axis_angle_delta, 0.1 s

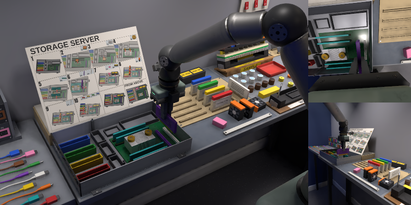R 535 226 112, 0 0 -100, 0 -100 0, 9. Camera -227 790 825, 68 -46 -57, -53 -85 4

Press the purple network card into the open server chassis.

position: -0.1 0.6 -2.8; rotation: 0.92 0.38 -0.07 0.3; gripper: 0.0
